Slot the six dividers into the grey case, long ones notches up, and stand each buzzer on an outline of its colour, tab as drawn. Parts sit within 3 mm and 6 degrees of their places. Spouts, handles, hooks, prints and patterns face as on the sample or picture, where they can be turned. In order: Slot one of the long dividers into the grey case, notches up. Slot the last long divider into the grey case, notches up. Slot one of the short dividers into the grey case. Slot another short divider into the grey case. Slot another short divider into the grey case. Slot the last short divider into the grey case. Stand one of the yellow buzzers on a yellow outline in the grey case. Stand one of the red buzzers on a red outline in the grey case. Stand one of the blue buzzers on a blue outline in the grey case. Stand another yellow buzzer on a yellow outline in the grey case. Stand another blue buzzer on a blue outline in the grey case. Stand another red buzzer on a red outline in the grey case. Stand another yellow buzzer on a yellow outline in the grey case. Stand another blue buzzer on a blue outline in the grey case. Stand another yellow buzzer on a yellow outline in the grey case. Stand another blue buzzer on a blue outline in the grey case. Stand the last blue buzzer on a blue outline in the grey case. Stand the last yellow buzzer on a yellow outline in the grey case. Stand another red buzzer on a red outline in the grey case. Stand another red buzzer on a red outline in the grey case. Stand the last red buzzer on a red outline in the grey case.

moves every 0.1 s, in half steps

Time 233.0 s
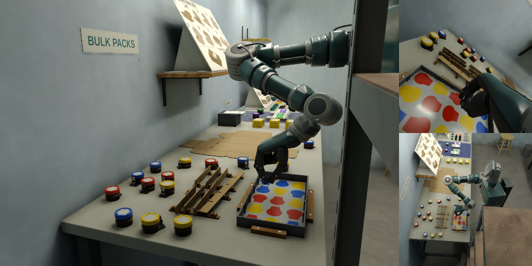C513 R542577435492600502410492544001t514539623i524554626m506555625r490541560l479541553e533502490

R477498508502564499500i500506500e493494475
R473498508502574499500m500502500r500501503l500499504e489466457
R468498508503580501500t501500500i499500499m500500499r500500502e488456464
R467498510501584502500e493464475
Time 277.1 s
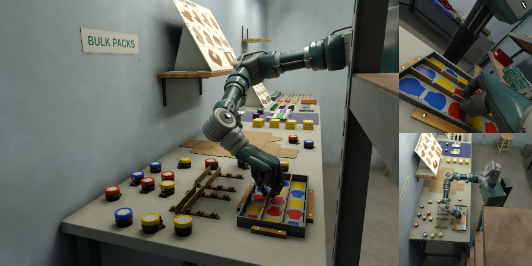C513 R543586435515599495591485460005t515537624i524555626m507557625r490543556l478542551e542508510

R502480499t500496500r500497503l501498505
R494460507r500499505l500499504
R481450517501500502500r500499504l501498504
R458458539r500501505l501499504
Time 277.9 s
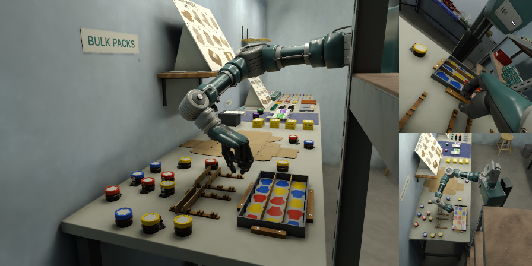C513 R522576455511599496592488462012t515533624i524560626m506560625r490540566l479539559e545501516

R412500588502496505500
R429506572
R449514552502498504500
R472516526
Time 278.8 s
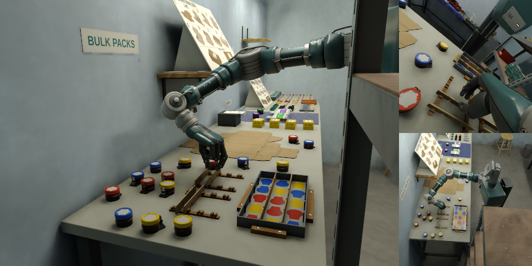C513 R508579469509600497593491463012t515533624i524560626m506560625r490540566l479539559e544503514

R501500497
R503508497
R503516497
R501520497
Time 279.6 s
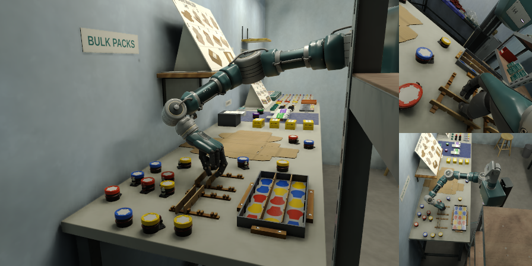C513 R508585469508600497593492463012t515533624i524560626m506560625r490540566l479539559e543506513

R501508497t500503500i500497500m500498500
Rt500505500i500494500m500495500
R501500497500498500500t500505500
Rt500505500i500494500m500495500
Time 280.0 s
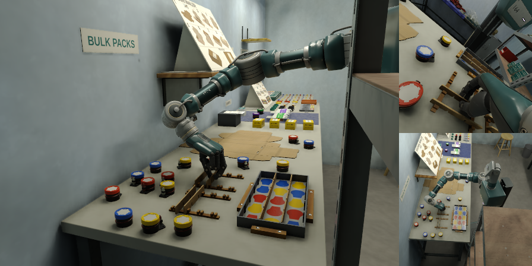C513 R508586469508600497593492464004t515537624i524556626m506556625r490540566l479539559e543507512

Rt500505500i500494500m500495500
Rt500505500m500495500
Rt501509497i499495498m499497498r500500499
Rt503525488i496488494m499491494r500500497l500501498
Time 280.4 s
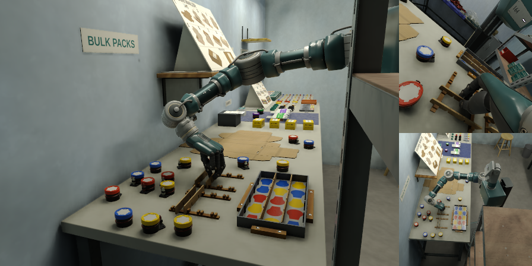C513 R508586469508600497593491464000t515539625i524553626m506553626r490540566l479539559e543507512

Rt506538477i495482489m498484489l501500497
R502498499t506539475i495479488m498482488r500500497l501501497
R504490498t506539477i495478489m498481489r500500497l501501497
R504478498t506538478r500500497
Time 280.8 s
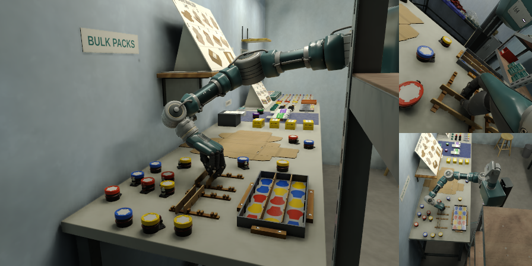C513 R508586469508600497593491464000t515542623i523553625m507553624r490540562l479540556e543507512

R503456497r500500497l500500498
R506440495500494500500t506538477m498481488r500500497l500500498e501462508
R524446489500478500500
R545466484500460500500r500501497l500501498
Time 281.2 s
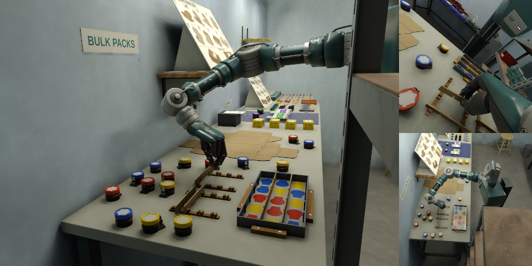C513 R510575468508600498595492470000t514542624i524552625m506553625r491540559l479540553e543500514

R568486476502440499500
R583494471502426499500
R593498467501418497500t507538477r499501499l500501499
R594498466499416498500
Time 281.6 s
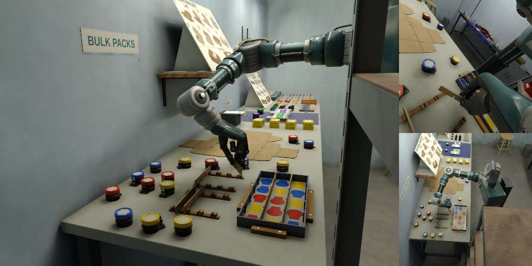C513 R526574463508600502598492520000t515542624i524552625m507553625r490541557l479541552e542497513

R594498466499414498500
R595500468499414498500r500502499l500500499e477488460
R595500468502416499500
R589502469502422499500
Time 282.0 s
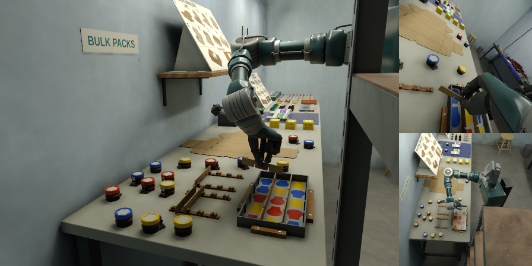C513 R545574457505600507568491573000t515541624i524552625m507553625r490543556l478542551e538495505

R574512473499436498500
R555524482499452498500
R531524490500474500500
R513518494500490500500
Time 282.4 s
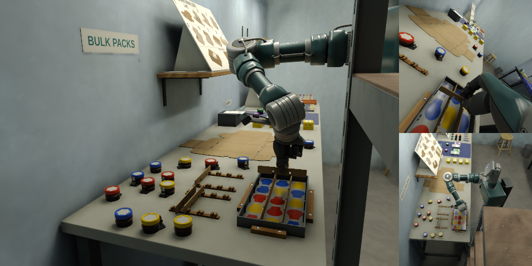C513 R557578454503600508537491593000t515541624i524552625m507553625r490543556l478542551e534498495

hold
hold
hold
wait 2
R501502497502502499500
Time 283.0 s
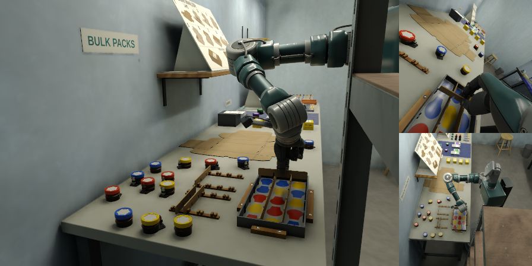C513 R557579454503600508536491593000t515541624i524552625m507553625r490543556l478542551e534499495

R499506498504504498500
R499508498505508498500
R500506496506508499500
R500504496504506500500
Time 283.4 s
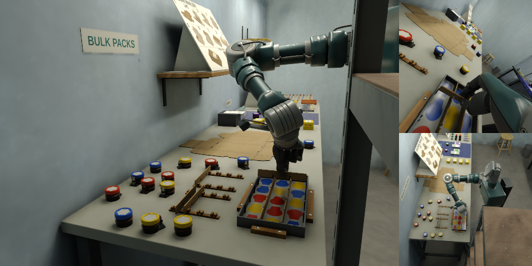C513 R557580454504599511540488591000t515541624i524552625m507553625r490543556l478542551e534500493

R501502497
R502502499
hold
hold
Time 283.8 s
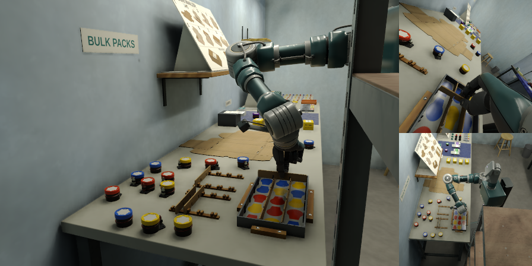C513 R557581454505599512541487590000t515541624i524552625m507553625r490543556l478542551e534501493

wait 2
R501500497
R501504497
R503508497
R504510498499500498500
R502510499
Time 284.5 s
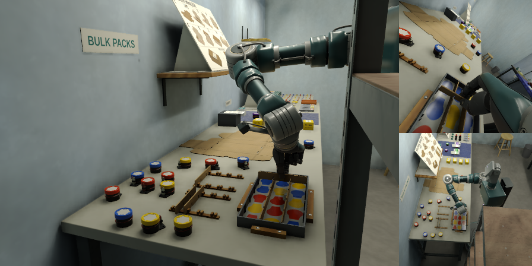C513 R557582453505599512541487590000t515541624i524552625m507553625r490543556l478542551e534502493

R502512499
R502512499
R502514499
R502514499
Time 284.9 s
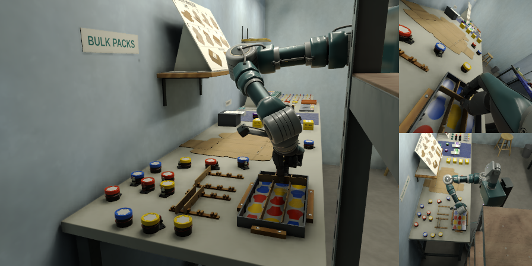C513 R557584453505599512541487590000t515542624i524552625m507553625r490543556l478542551e534503493

R502516499
R501516497
R501514497
Rt508538477i493478488m498480487
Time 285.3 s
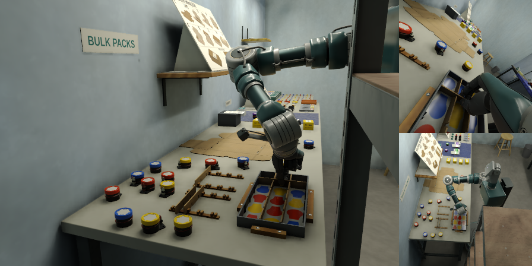C513 R557587453505599512541487590000t515542624i524552625m507553625r490543556l478542551e534505492

hold
hold
R501500497
hold
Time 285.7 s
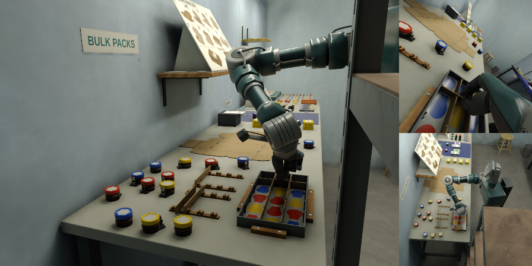C513 R557587454505599512541487590000t515541624i524552625m506553625r490543556l478542551e534505492

hold
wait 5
Rt507534481i494480490m499482489
R504502498501498502500t503517493i497491496m499491495
Rt500499500i500501500m501500500
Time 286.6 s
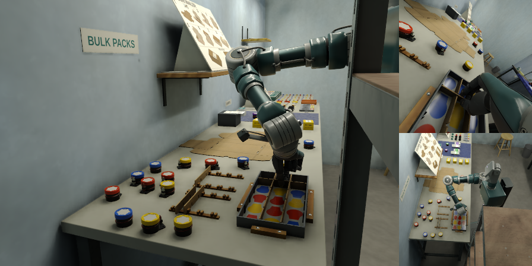C513 R557587453505599512540487591000t515541624i524552626m505553625r490543556l478542551e534505492

R504502498500500500500m501501500
Rt500499500i500502500m500502500
Rt500499500i500502500m500502500
R502494499t500497500i500504500m500504500
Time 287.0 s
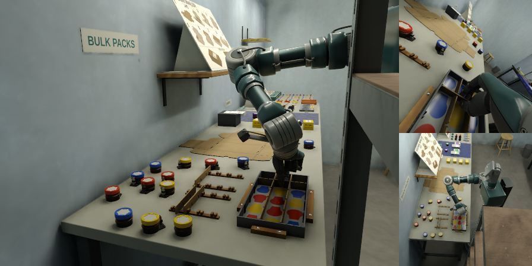C513 R557587453505599511541487590002t515539624i524555626m506556625r490543556l478542551e534505492

R500482500t500494500i500506500m500505500r500498504l500498504
R494460501500496500500t501494500r500499503l500499503
R484446503500486500500t501497500m500502500r500498507l501498506
R459452512498466501500r500500504
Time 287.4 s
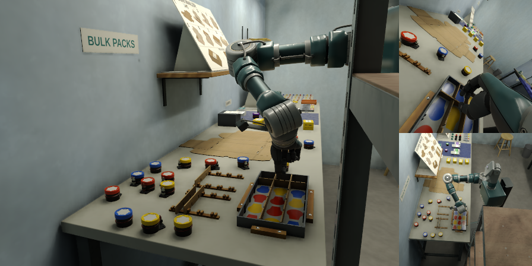C513 R554579454504599511534488593013t515533624i524560626m506560625r490541561l478540555e534500494

R434470519498446501500r500499503l500500503e498422490
R416486527499428503500r500500502l500500502e500420491
R406492529501420502500r500500502
R405498532500418500500r500500502l501499502
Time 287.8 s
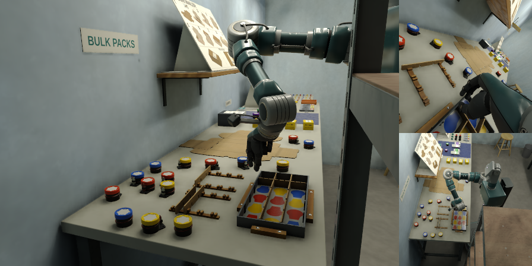C513 R538576459499599511491489599012t515533624i524561626m506560625r490541564l478539558e534485494

R404500535498418501500r500500502e525464555
R401500534498416501500e536484580
R403498533498416501500r500499501e551512604
R404500535498418501500e567534619
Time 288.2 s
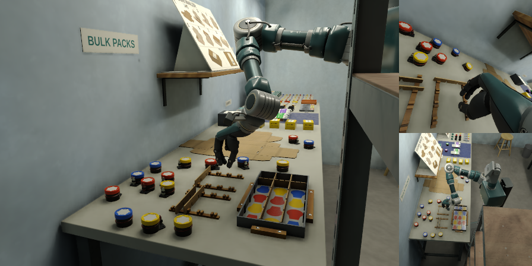C513 R515576467494600506431491572012t515533624i524561626m506560625r490541566l479539559e541482509

R409502532498422501500e573534612
R425510527499436503500e559530581
R446516518499454503500e541528552
R471518509500476500500e525532531
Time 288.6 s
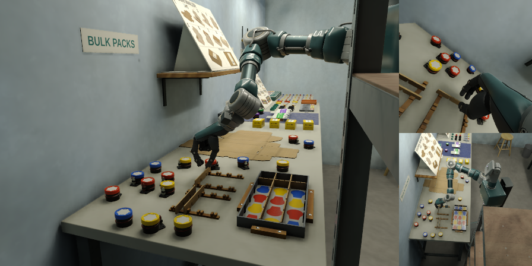C513 R500578472492600503408492538012t515533624i524561626m506560625r490540566l479539559e553487526

R491514504500490500500e518532520
R500506500e509516511
hold
hold
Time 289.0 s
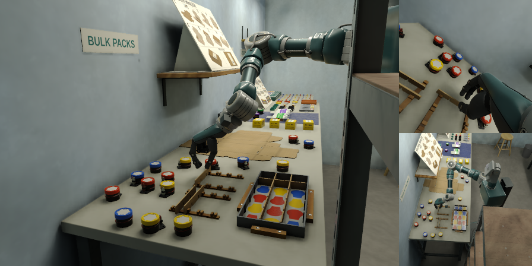C513 R500579472492600503407492536012t515533624i524561626m506560625r490540566l479539559e555491528

hold
R502510499
R502518499
R501522497498500501500
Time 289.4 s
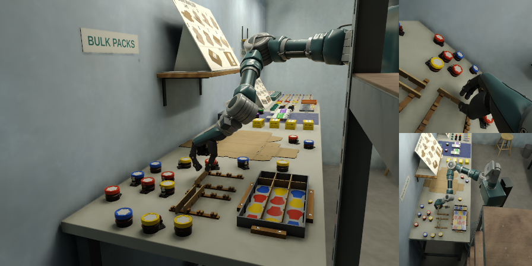C513 R500582472492600503407492536012t515533624i524561626m506560625r490540566l479539559e554492528

R499520498
R501518497
R501516497
R502512499
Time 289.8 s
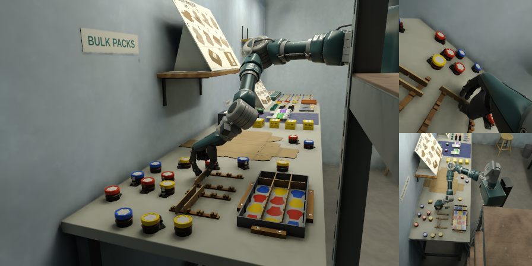C513 R499586472492600502407492536012t515533624i524561626m506560625r490540566l479539559e554495527

R502508499t500502500i500496499m500498500
Rt500504500i500494499m500496500
Ri500494500m500496500
R501498497501502502500t500504500m500495500
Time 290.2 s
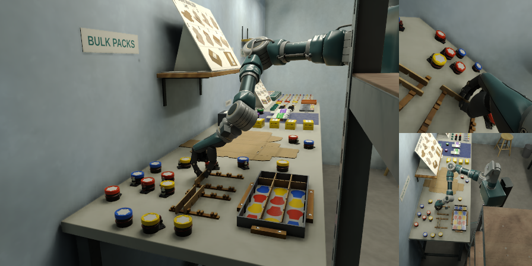C513 R499586472492600502407491536004t516537624i524555625m506557625r490540566l479539559e554496527

Rt499503500i499496500m500495500
Rt499503500i499495500m500495500
Rt500499500i500498500m500500499
Rt502515494i498493497m499494496r500500499l500501499
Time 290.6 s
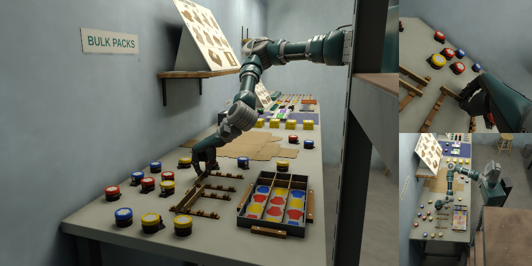C513 R499586472491600502408491537001t515537625i524552626m506553625r490540566l479539559e553496527

Rt504531485i496487493m499488492r500500497l500500498
R502498499t506540476i495481489m499482489l501500497
R502490499t506537478r500500497l501501497
R502478499i496480490r500500497l501501497
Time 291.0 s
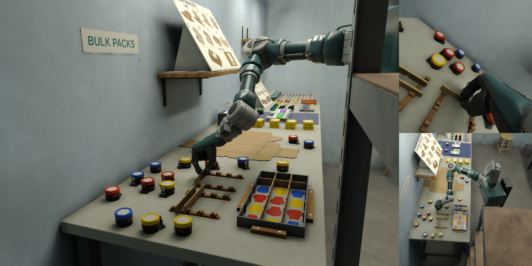C513 R499585472491600502407491537000t515541623i523552625m505553624r490540562l479540556e554495527

R503456497500502500500i496480490m499482489r500500497
R507440492500506500500r500500497l500500498
R525446482500520500500
R545466469500538500500r500501497l500500498
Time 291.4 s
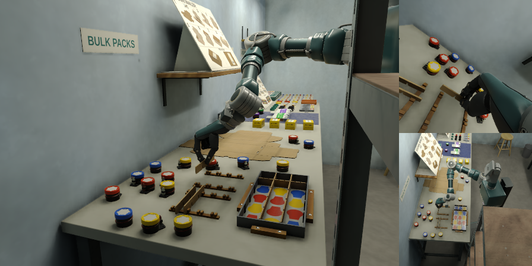C513 R503575471491600503412491546000t515541623i523552625m506553624r490540559l479540554e554491528

R570486451500560500500e446518439
R587496441500576500500e433538416
R597500434499584498500t505535479r499501498l500501499e431534400
R601500432499586498500e433510385
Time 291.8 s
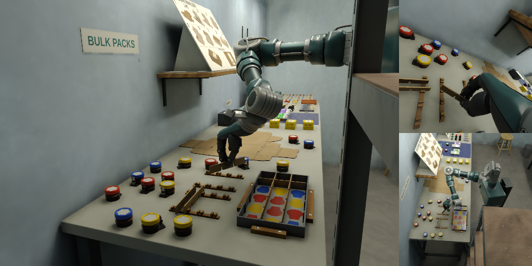C513 R521574459494600505448492585000t515541623i523552625m506553624r490541557l479540552e542496512

R599502433502586499500e440490376
R598500436502586499500r500502499l500501499
R598500436501586497500
R596504441501584497500e479500424
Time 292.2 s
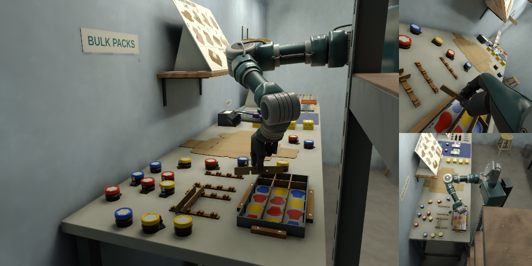C513 R541574446499600508505492600000t515541623i523552625m506553624r490543556l478542551e533500492

R579514451502570499500e483486433
R557522461500552500500
R534524478499528498500
R514518492499512498500
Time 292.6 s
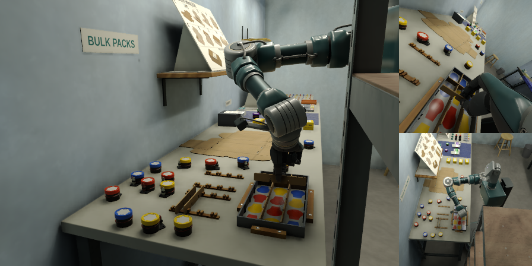C513 R551578440501600509535491593000t515541623i523552625m506553624r490543556l478542551e531501483

R503510497
hold
hold
hold
R504502498502498499500
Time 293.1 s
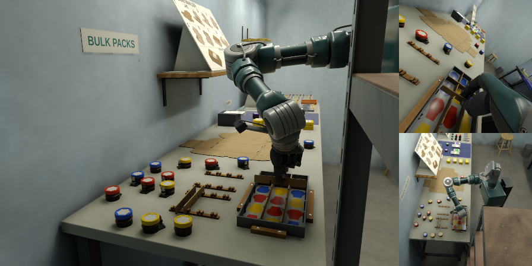C513 R551579440502600509536491593000t515541623i523552625m506553624r490543556l478542551e531502483

R503504497
R503506497504496498500
R501504497506494499500
R501504497
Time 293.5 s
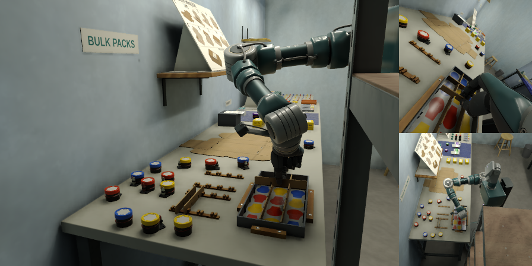C513 R551580440502599512533488593000t515541623i523552625m506553624r490543556l478542551e531503481

R501502497502498499500
hold
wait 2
R501500497
R501502497500502500500
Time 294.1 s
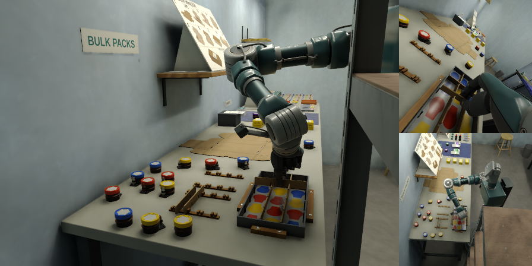C513 R551580440503599512533487594000t515541623i523552625m506553624r490543556l478542551e531503480

R501502497501504502500
R501500497501506502500
R501500497
hold
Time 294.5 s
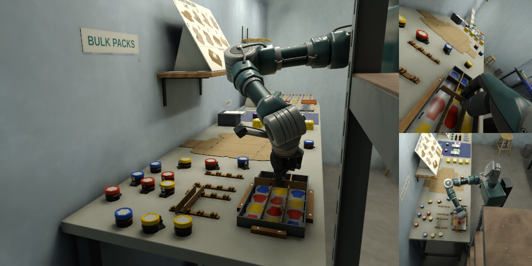C513 R551581440503599512536487593000t515541623i523552625m506553624r490543556l478542551e531503480

hold
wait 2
R502498499500498500500
R502498499500496500500
R500498500500496500500
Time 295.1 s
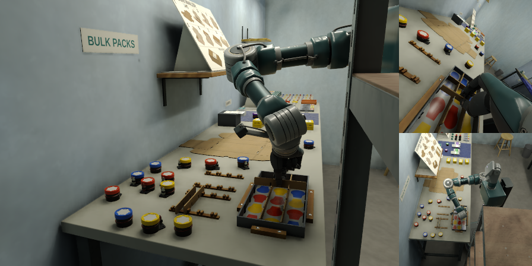C513 R551581440503599512535488593000t515541623i523552625m506553624r490543556l478542551e531503480

Rt505534480
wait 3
R503500497
R503500497500502500500
R503500497500504500500
hold
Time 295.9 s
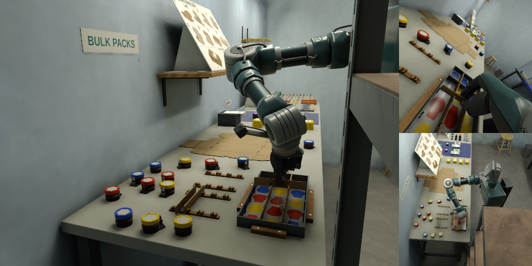C513 R551580440503599512535488593000t515541623i523552625m506553624r490543556l478542551e531503480

hold
R502500499
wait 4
R502502499498496501500
R502504499
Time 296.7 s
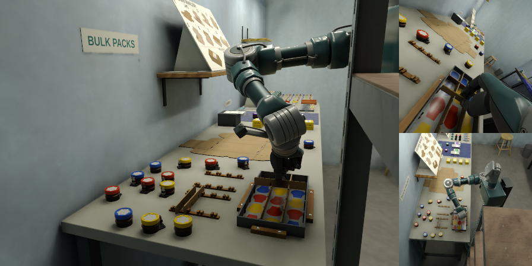C513 R551581440503599512535488593000t515541623i523552625m506553624r490543556l478542551e531503480

R502508499
R501510497
R501512497
R503512497
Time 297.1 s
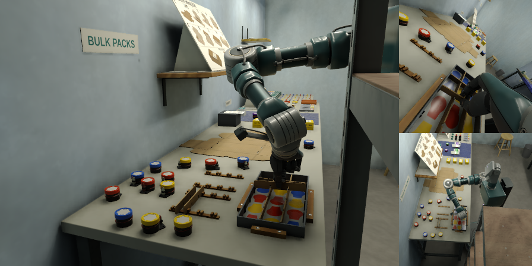C513 R551582440502599511534489593000t515541623i523552625m506553624r490543556l478542551e531504480

R504514498
R502498499
hold
hold
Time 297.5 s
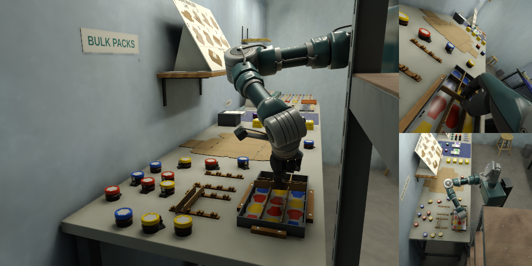C513 R551582440502599511534489593000t515541623i523553625m506553624r490543556l478542551e531504480

hold
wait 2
R503498497t504534481i495479489
hold
R503496497
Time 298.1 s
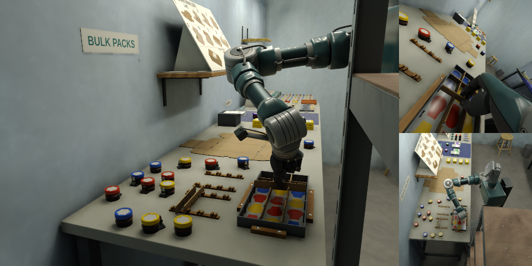C513 R551582440502599511534489593000t515541623i524552625m506553624r490543556l478542551e531504480

R502496499
hold
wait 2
R501498497
hold
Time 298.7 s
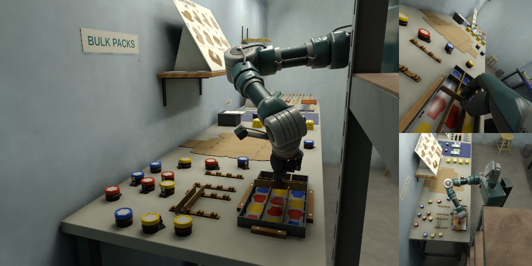C513 R551582440502599511534489593000t515541623i524552625m506553624r490543556l478542551e531504480

R501496497
hold
hold
R502498499
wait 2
R501498497
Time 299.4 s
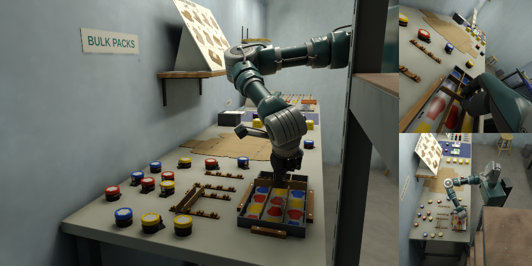C513 R551581440502599511534489593000t515541623i524552625m506553624r490543556l478542551e531504481

R501496497
R501492497
R502490499
R502490499
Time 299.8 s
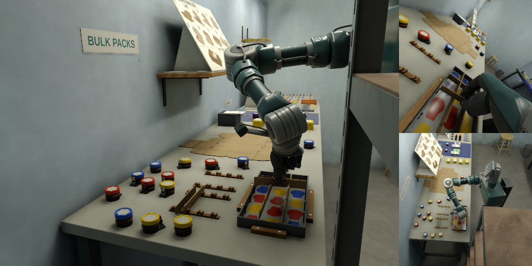C513 R551580440502599511534489593000t515541623i524552625m506553624r490543556l478542551e531503481

R501492497
hold
hold
hold
R504502498499502498500
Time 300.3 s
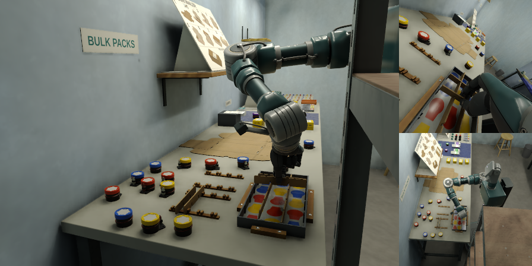C513 R551579440502599511534489593000t515541623i524552625m506553624r490543556l478542551e531502481

R501504497498504496500
R501506497500506496500
R501506497500506496500
R501504497498504496500
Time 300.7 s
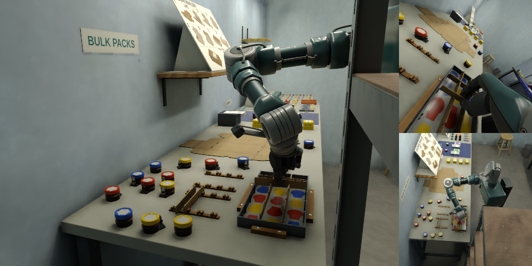C513 R551580440506599510537488592000t515541623i524552625m506553624r490543556l478542551e531503482

hold
R502502499
hold
R502500499
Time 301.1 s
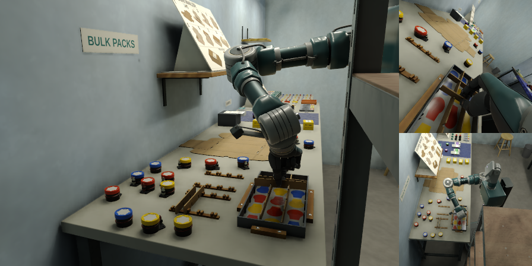C513 R551581440507599510537489592000t515541623i524552625m506553624r490543556l478542551e531504482

hold
hold
hold
R501498497503500501500
R501498497503500503500
